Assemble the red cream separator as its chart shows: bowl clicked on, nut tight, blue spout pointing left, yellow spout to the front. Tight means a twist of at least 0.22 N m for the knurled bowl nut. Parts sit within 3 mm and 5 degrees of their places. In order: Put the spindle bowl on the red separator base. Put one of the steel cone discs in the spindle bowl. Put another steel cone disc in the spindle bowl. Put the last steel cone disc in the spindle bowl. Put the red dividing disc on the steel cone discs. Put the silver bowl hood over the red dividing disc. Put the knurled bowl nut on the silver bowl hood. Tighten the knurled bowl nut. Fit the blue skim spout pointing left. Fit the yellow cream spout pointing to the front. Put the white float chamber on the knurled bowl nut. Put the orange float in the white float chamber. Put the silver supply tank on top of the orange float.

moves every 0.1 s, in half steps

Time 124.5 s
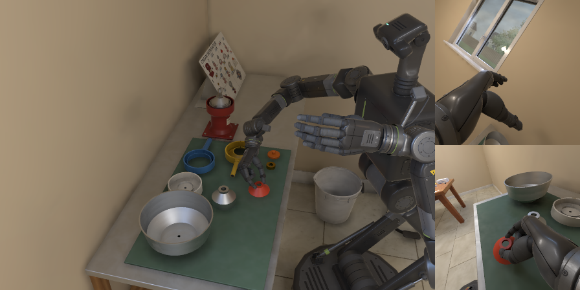C536 R535745529541570442418500443016t515525625i515568626m506544568r490542560l479541554e583706631 L553616430425510565564536568096t515512623i521394624m504394625r487393622l472396602e628691388

R472432575500502500500
R469430583500504500500
R469430587500508500500
R468430589500512500500
R466430591500516500500e531454537
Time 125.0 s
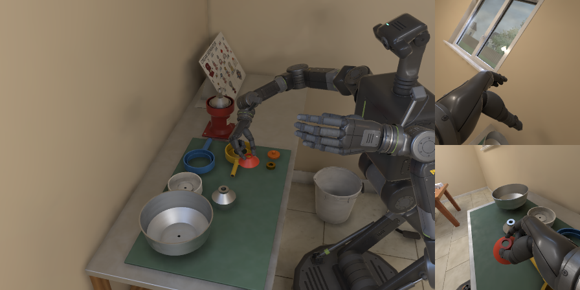C536 R527727550536570439414500449016t515525625i515568626m506544568r490542560l479541554e589696641 L553616431425510565564536568096t515512623i521394624m504394625r487393622l472396602e628691388

R466432591498518499500e531456533
R467434593498518499500e533462529
R467438593500518500500e529464524
R468440596500520500500
R468438596500520500500
